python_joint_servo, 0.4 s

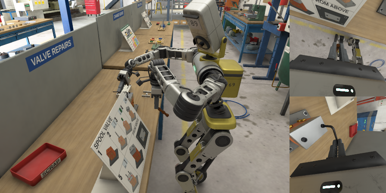R joints 83 37 -91 84 -59 38 40, 556 -27 162, 23 79 -57, 9 56 82, 4. L joints 106 63 -87 131 107 -98 70, 313 218 216, 0 0 -100, 0 -100 0, 11. Torso joints 403. Base. Camera 287 1079 742, 9 -87 -48, -100 -9 -1
right.servo_j([1.456, 0.653, -1.580, 1.469, -1.024, 0.671, 0.705])
right.gripper.move(0.004)
left.servo_j([1.843, 1.100, -1.514, 2.295, 1.866, -1.707, 1.217])
left.gripper.move(0.011)
torso.move(0.403)
base.move(0.000, 0.000, 0.000)

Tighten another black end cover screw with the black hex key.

right.servo_j([1.690, 0.738, -1.910, 1.726, -1.449, 0.345, 1.421])
right.gripper.move(0.000)
left.servo_j([1.849, 1.095, -1.511, 2.293, 1.873, -1.712, 1.222])
left.gripper.move(0.000)
torso.move(0.402)
